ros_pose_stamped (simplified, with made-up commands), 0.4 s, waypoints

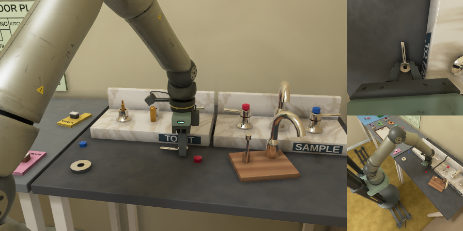R 547 -192 15, 0 0 -100, 99 11 0, 27. Base. Camera -247 -346 460, 90 20 -39, 21 -98 -3
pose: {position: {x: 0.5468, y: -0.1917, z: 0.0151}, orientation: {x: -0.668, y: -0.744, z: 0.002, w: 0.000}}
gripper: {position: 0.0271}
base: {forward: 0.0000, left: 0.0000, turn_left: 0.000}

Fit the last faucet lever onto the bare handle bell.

pose: {position: {x: 0.5516, y: -0.1838, z: 0.0417}, orientation: {x: -0.670, y: -0.742, z: 0.002, w: 0.001}}
gripper: {position: 0.0003}
base: {forward: 0.0000, left: 0.0001, turn_left: 0.000}
